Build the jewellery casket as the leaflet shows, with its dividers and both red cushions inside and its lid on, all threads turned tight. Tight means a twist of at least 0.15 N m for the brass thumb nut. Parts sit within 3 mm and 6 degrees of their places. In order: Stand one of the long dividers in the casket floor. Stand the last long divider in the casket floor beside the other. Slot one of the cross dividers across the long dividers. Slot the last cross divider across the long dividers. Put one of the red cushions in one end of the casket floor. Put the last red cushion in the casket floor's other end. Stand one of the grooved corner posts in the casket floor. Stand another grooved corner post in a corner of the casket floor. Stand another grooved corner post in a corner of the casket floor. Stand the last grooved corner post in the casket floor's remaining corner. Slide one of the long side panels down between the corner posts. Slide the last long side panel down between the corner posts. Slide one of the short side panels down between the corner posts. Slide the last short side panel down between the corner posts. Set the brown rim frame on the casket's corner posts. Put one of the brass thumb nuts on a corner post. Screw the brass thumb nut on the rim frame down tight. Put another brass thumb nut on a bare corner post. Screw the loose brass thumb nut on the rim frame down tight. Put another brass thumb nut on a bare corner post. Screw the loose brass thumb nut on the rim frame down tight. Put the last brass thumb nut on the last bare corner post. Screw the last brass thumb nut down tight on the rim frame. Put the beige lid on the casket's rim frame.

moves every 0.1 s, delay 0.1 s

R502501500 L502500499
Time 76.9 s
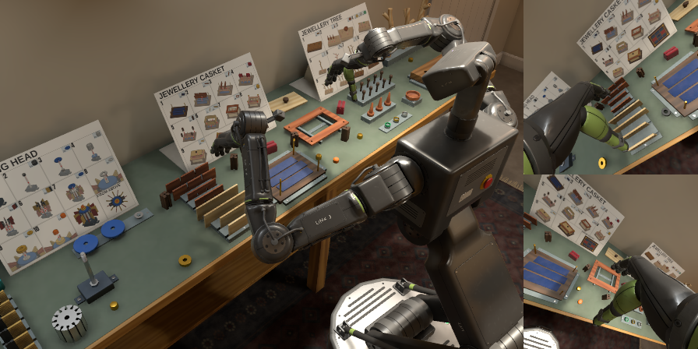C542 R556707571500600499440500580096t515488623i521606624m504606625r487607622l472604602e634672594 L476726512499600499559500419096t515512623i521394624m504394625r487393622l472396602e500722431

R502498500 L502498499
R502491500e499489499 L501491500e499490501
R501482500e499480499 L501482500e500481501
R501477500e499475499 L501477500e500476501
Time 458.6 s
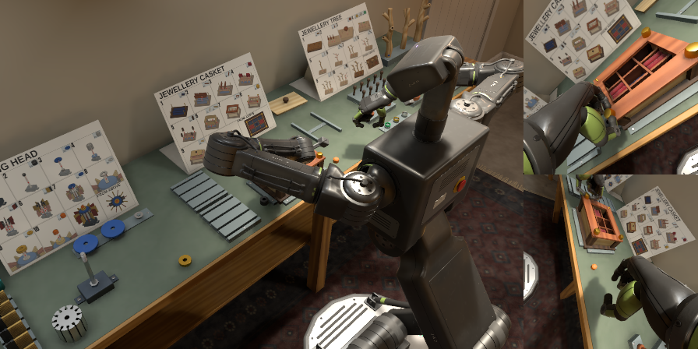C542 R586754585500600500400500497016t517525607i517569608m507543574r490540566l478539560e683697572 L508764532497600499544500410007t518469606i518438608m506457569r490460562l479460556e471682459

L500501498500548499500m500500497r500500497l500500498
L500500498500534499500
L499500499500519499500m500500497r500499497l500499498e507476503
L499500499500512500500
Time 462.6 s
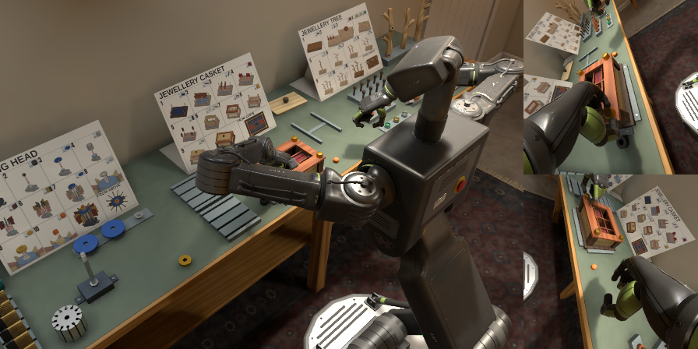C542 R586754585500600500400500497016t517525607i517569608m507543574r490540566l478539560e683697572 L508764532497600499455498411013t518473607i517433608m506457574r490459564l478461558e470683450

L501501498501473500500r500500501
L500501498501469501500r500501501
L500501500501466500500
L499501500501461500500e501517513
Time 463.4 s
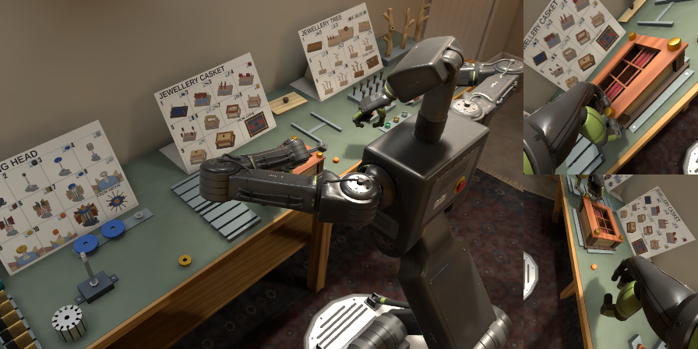C542 R585754585500600500400500497016t517525607i517569608m507543574r490540566l478539560e683697572 L508764532498600500570501429013t518473607i517433608m506457574r490460566l478461559e471697464

L500502498500443501500e522510552
L501501499500448501500e523496547
L501501498499458501500e520483538
L500501498499472501500e516480525
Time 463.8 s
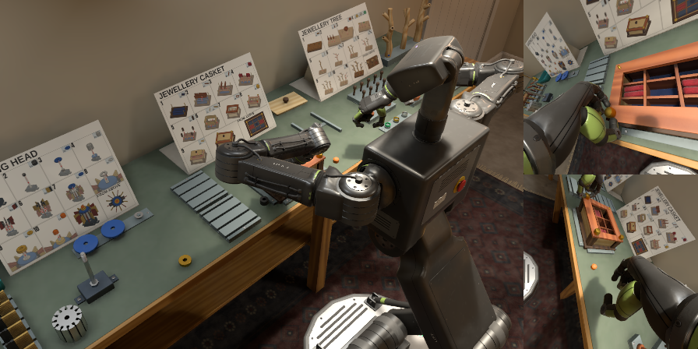C542 R586754585500600500400500497016t517525607i517569608m507543574r490540566l478539560e683696572 L508764532498600501599502489013t518473607i517433608m506457574r490460566l478461559e480697482

L500501498499487500500
hold
L499500499500499500500
hold
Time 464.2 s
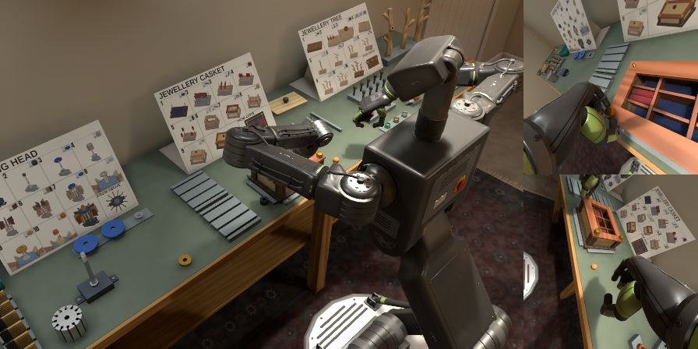C542 R586754585500600500400500497016t517525607i517569608m507543574r490540566l478539560e683697572 L508764532498600499600502507013t518473607i517433608m506457574r490460566l478461559e482695485

hold
hold
hold
hold
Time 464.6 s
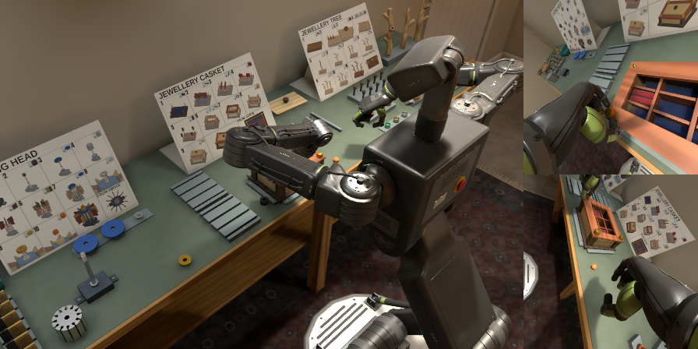C542 R586754585500600500400500497016t517525607i517569608m507543574r490540566l478539560e683697572 L508764532497600499600503507013t518473607i517433608m506457574r490460566l478461559e482695485

L500501499500501500500t500495500i501505500
L499501499500504500500
L499501499500513500500i501506500
L500501499500524499500t499502499i500501499
L500501499500536499500t500498498i501504498m500500499r500500499l501500499e487483478
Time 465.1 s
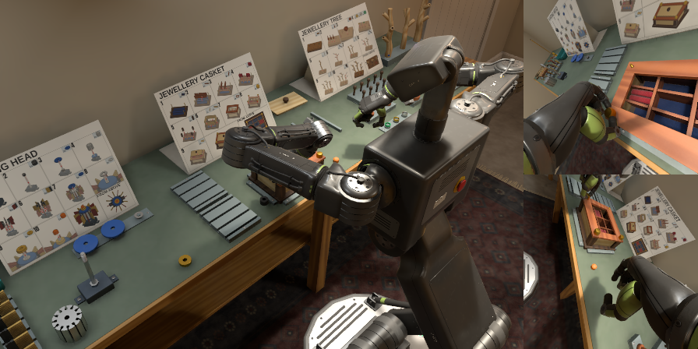C542 R586754585500600500400500497016t517525607i517569608m507543574r490540566l478539560e683697572 L508764532498600499600502494008t518470607i518437609m506457574r490460566l478461559e480693482

L500500498500545500500t500494497i501507496m500500497r500500497l501500497
L500500498500550500500t500492496i501509495
L500500498499551499500i501508496m500500497r500500497e483485455
L500500498500550499500t500491497i502510496m500500497r500500497l500500498
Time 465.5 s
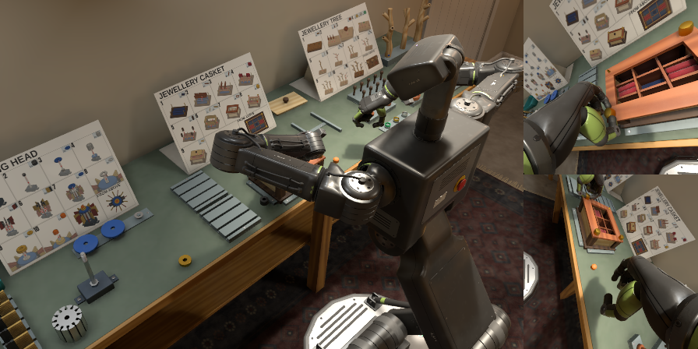C542 R585754585500600500400500497016t517525607i517569608m507543574r490540566l478539560e683697572 L508764532498600499574501433007t518469606i518438608m506457571r490460563l479461557e473687467

L501500498500550499500m500500497l500500498e490485458
L501500498500551499500m500500497r500500497l500499498
L501500498500548499500t500492496m500500497r500499497l501499498e502473482
L500500499501534499500
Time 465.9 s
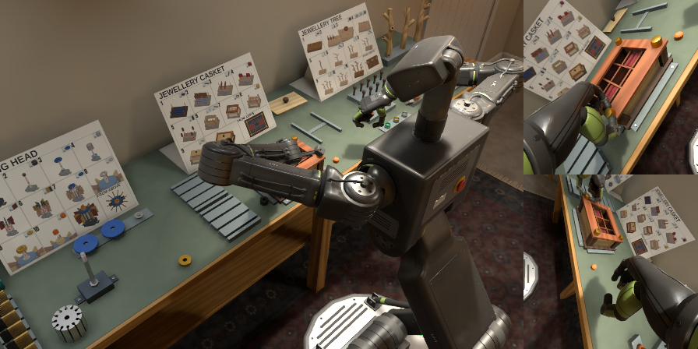C542 R585754585500600500400500497016t517525607i517569608m507543574r490540566l478539560e683697572 L508764532497600499508499400007t518469606i518437608m507456568r490460560l479460554e471679454

L500500499501519499500m500500497r500499498l500499498
L500500499500512500500t500493497i501509496m500500497
L500500499500511500500t500496498i501506497r499499498l500499498
L500500499500511500500t499497498i501505497m500499499l500499499
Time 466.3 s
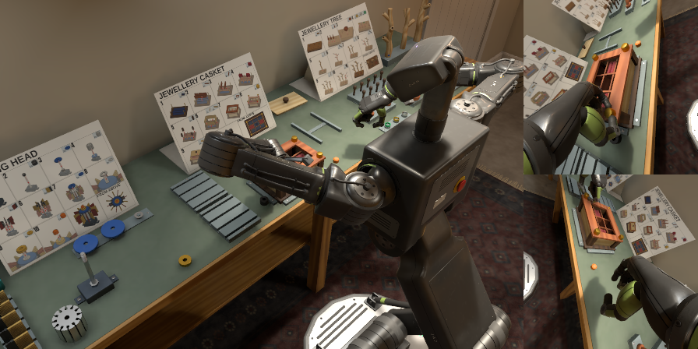C542 R586754585500600500400500497016t517525607i517569608m507543574r490540566l478539560e683697572 L508764532497600499477499403007t518469607i518438608m507456564r490459557l479459552e473672456

L499500499500510500500r499498499
L499500499500510500500e512480513
L498500499500510500500r500499500
L499501500500512500500t499496498e495509495
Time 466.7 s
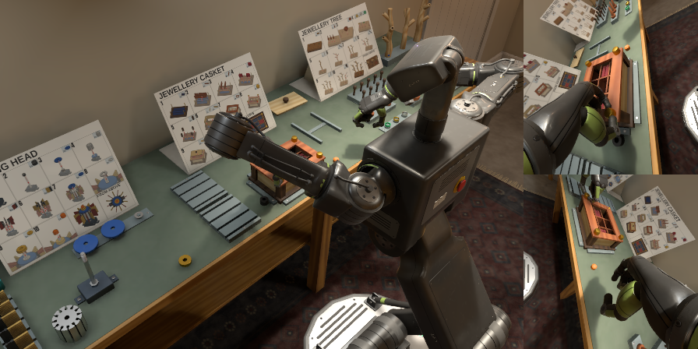C542 R586754585500600500400500497016t517525607i517569608m507543574r490540566l478539560e683697572 L508764532498600499462498407007t519469607i518438608m507455563r490457556l478458551e477666460

L501501500500518501500t499495498i501507497
L502500499500524500500t499494497e477557473
L500500498500526499500t499493497i501507497e483556478
L500500498500530499500t500492496i502508496m500499499
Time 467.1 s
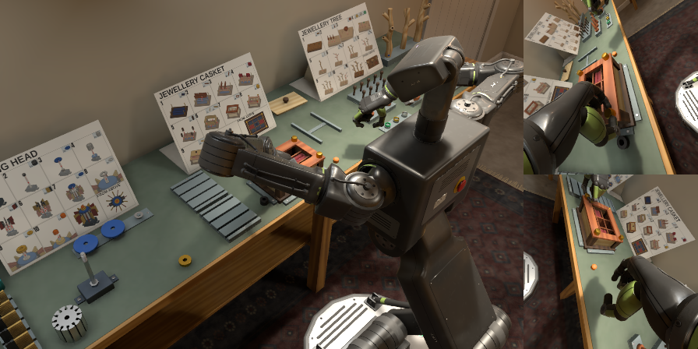C542 R585754585500600500400500497016t517525607i517569608m507543574r490540566l478539560e683697572 L508764533497600499438498422007t518469607i518438608m507455563r490457556l478458551e470684452

L500501499499539500500t500491496i502509495
L500501499499547500500i502510495
L500501499499550500500
L500501498499551500500e512509540
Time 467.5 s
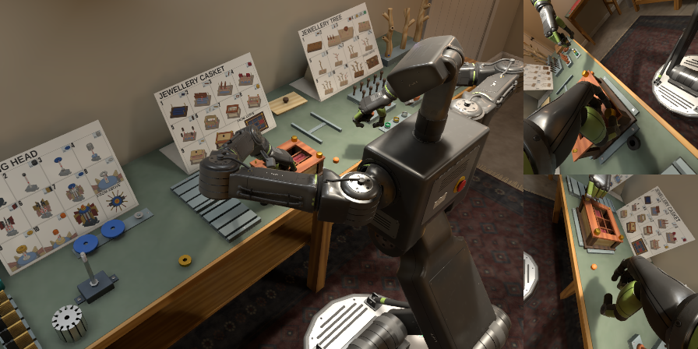C542 R585754585500600500400500497016t517525607i517569608m507543574r490540566l478539560e683697572 L508764532498600500402498480008t519469607i518438608m507455562r490457556l478458551e471696461

L500501498499551500500
L501501499499548500500e517500540
L501501499499540500500t500494497i501507496r500499499
L500501498499529501500t499493497i501508496
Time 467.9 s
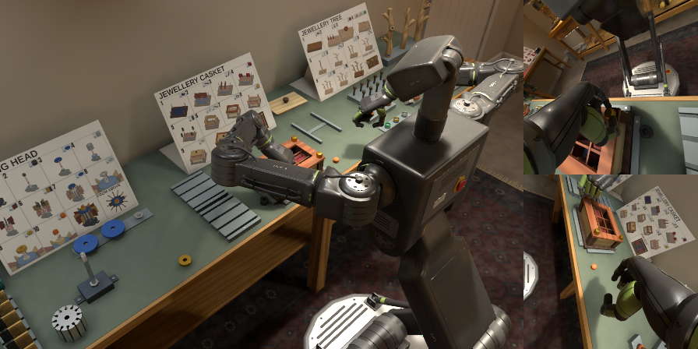C542 R585754585500600500400500497016t517525607i517569608m507543574r490540566l478539560e683698572 L508764532499600500409499541008t519469607i518438608m507455562r490457556l478458551e477698477

L500501498500515501500t499492496i501509495
hold
Li502508496
Lt499496498i501505497
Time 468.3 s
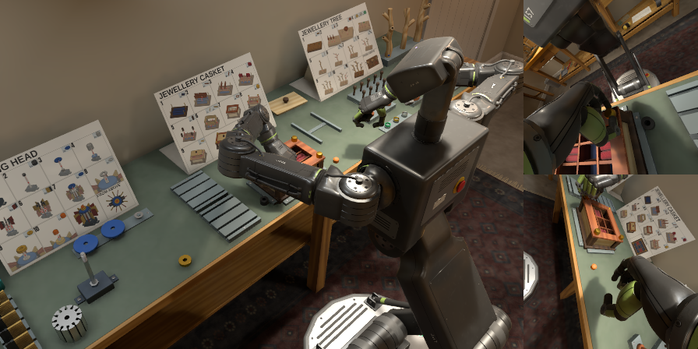C542 R586754585500600500400500497016t517525607i517569608m507543574r490540566l478539560e683698572 L508764532498600500419499558008t518469607i518438608m507455562r490457556l478458551e479698480

Lt500498499i501503499
L501501499500499501500t500499500i500501500
L501501499500495500500t500502500i500499500
L500501499500485500500t500504502i499496500
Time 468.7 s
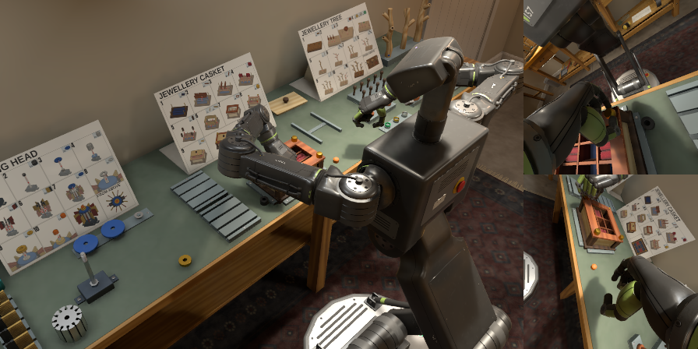C542 R585754585500600500400500497016t517525607i517569608m507543574r490540566l478539560e683698572 L508764532497600499418498557009t519470607i518438608m507455562r490457556l478458551e478698480

L500501499501473500500t499504500e489496479
L499501498501461501500
L499500498501453500500t500500499i500498500m500501502r500501501l500501501e483493461
L499501499502450500500t500499499m500502506r500501502l500500503
